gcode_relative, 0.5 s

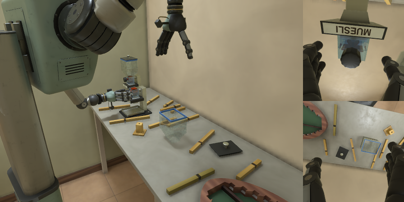R 453 -173 1301, 0 0 -100, 0 100 0, 126, tips 0 -75 145, 23 74 147, 0 74 147, -23 74 147. L 616 408 950, 95 -30 3, 30 95 -1, 123, tips 0 68 145, 23 -67 147, 0 -72 147, -23 -67 147. Base. Camera -201 -725 1441, 63 68 -38, 72 -69 -4

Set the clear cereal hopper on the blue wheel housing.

T2 G91 G1 X-45.8 Y10.1 Z-0.8 A2.1 B1.2 C0.0 S119.9
T2 M100 (middle) 0.0 3.3 0.2
